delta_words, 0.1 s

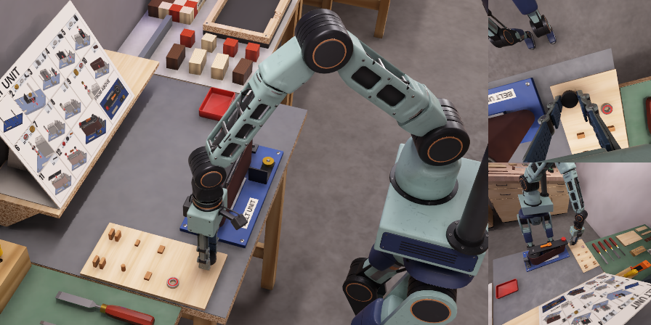R -36 1367 1070, 1 100 0, -30 0 -95, 36. Base. Camera 1400, 2 71 71, 100 -3 0

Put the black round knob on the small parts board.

R down 7 tipaway 0 open 18 B500500500
